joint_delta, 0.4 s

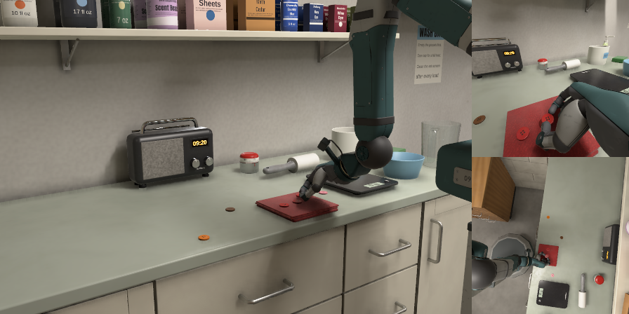R joints 89 48 137 -59 58, 106 -474 30, 52 -45 -72, -66 -75 0, 11, tips 18 25 107, 18 60 109, 7 44 65. Torso joints 723. Camera 819 350 371, -53 -82 -22, -84 54 -2

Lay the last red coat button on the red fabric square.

R527530483486499497t499501499i501496498m500500502
